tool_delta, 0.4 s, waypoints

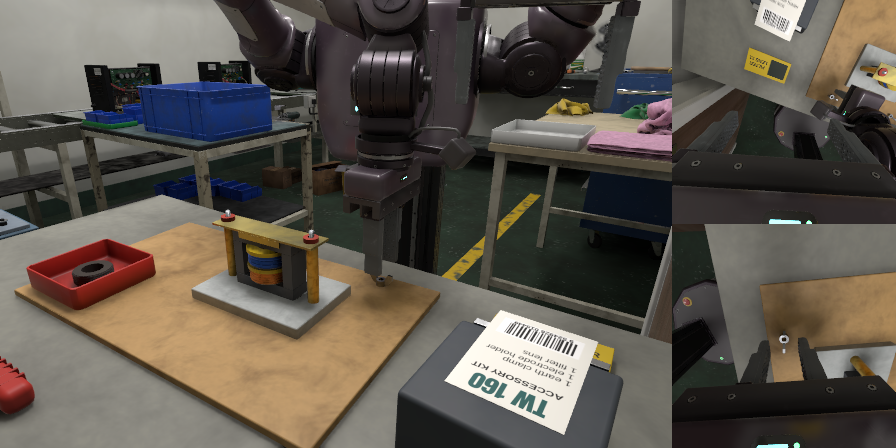R 55 242 502, 0 100 0, -54 0 -84, 34. L 180 38 429, 0 100 0, -94 0 34, 110. Base. Camera 288, 0 36 93, 100 1 0

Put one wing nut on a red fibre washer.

R501501523 L500500500500500500500 B500500500
